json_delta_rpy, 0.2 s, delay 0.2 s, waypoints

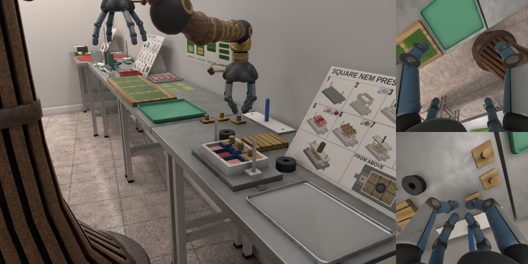R 675 -187 73, -1 -1 -100, 100 5 -1, 28, tips 0 -24 179, 24 0 179, -1 24 179, -24 -1 179. L 425 251 325, 0 0 -100, 0 -100 0, 195, tips 0 110 179, 110 0 179, 0 -110 179, -110 0 179. Base. Camera -236 -1057 424, 59 73 -34, 77 -63 -2

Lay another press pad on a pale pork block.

{"right": {"position": {"x": 27.6, "y": 30.3, "z": -15.6}, "rotation": {"roll": 0.8, "pitch": -0.6, "yaw": 0.3}, "thumb": {"thumb_x": 0.0, "thumb_y": -0.4, "thumb_z": 0.1}, "index": {"index_x": 0.7, "index_y": 0.0, "index_z": 0.3}, "middle": {"middle_x": 0.0, "middle_y": 0.1, "middle_z": 0.0}, "ring": {"ring_x": -0.5, "ring_y": 0.0, "ring_z": 0.1}}, "left": {"position": {"x": 0.0, "y": -0.4, "z": 0.0}, "rotation": {"roll": 0.0, "pitch": -0.1, "yaw": 0.0}}, "base": {"forward": 0.8, "left": 0.6, "turn_left": 0.0}}
